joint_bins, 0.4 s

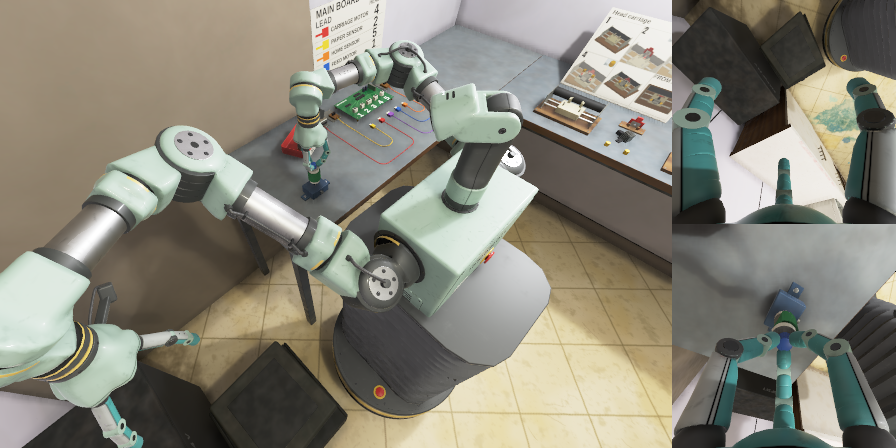R joints 107 12 -94 92 -108 107 45, 471 7 125, 0 0 -100, -100 -1 0, 12, tips 0 -14 146, 13 8 146, -12 7 146. L joints 124 19 62 99 14 122 99, 164 589 278, 0 0 -100, 0 -100 0, 142, tips 0 82 147, 71 -41 147, -71 -41 147. Torso joints 253. Base. Camera -96 426 787, 43 -39 -81, -68 -74 -1

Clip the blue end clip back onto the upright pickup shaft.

127 128 125 129 129 123 100 23 128 128 128 128 128 128 128 128 128 128 128 128 128 128 128 128 255 128 128 128 128 128 128 128 128 128 128 128 128 128
